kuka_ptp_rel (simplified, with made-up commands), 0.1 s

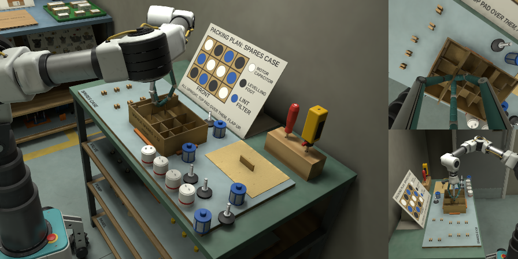R joints 114 36 -109 97 -75 82 -42, 520 -90 102, 0 0 -100, 16 -99 0, 0, tips 0 -7 199, 5 4 199, -4 4 199. Torso joints 298. Base. Camera 111 -1102 764, 39 72 -57, 90 -44 7

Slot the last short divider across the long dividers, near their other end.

PTP_REL {A1 -1.08, A2 0.03, A3 -0.51, A4 0.14, A5 -1.00, A6 -1.09, A7 0.15}
GRIP(15.8)
